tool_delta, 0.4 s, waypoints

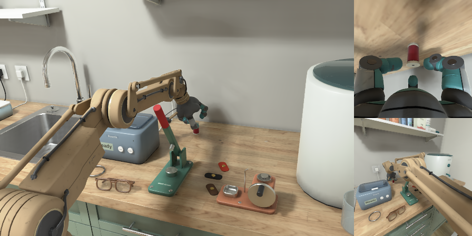R 46 574 1248, 40 89 20, 0 -22 98, 46, tips 0 -33 110, 29 17 110, -29 17 110. Camera 630, -2 41 91, 100 6 0

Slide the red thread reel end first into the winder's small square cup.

R509496523500500500499t500501500i500500500m500500500
